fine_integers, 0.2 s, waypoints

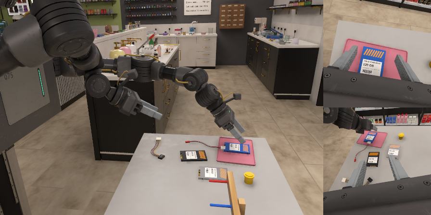R 542 57 223, 79 32 -53, 38 -92 0, 52. L 851 227 70, 66 -8 -75, -12 -99 0, 86. Camera 688 -707 524, -15 93 -34, 99 15 -3
54212,5654,22257,-25450,-5070,-14136,5187,85134,22694,7025,28933,-1701,11034,8578

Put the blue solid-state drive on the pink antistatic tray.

54161,5693,22282,-25455,-5073,-14143,5187,83174,23008,11197,28904,-1702,11009,8578
